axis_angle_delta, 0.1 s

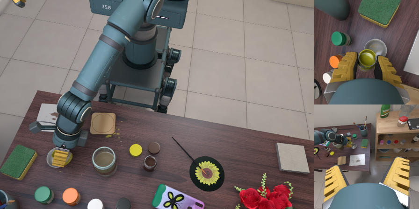R 475 -334 1099, 77 13 -62, 16 -99 0, 87. L 758 -114 824, 38 -24 -89, -92 -17 -35, 37. Camera 998 143 1596, -52 0 -85, -15 98 9

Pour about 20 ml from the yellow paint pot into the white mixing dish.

right position: 0.0 0.0 0.0
left position: 0.2 -0.1 0.1; rotation: 0.87 -0.31 -0.40 8.8; gripper: 2.8
